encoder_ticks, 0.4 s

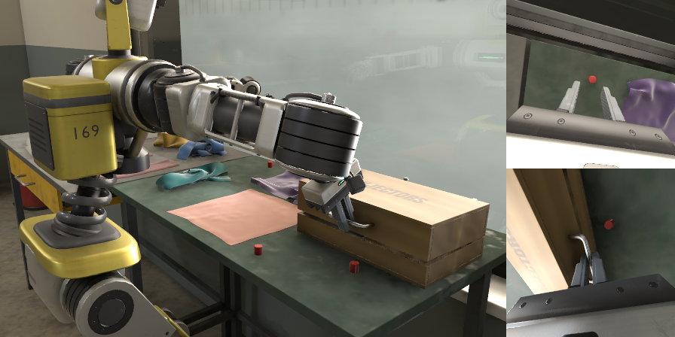R joints 98 95 -115 142 -125 65 -35, 335 -322 843, 43 -1 -90, -90 0 -43, 8. L joints 81 35 -85 57 77 -69 23, 640 290 832, 31 1 -95, 0 -100 -1, 40. Torso joints 340. Base. Camera -343 -896 1207, 59 76 -28, 78 -62 -1
3164,3124,743,3664,629,2789,1654,8,2969,2449,1076,2700,2919,1264,2314,40,340,0,0,2048

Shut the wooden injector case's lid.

3160,3123,741,3663,627,2783,1661,5,2969,2450,1076,2700,2919,1264,2314,40,340,0,0,2048
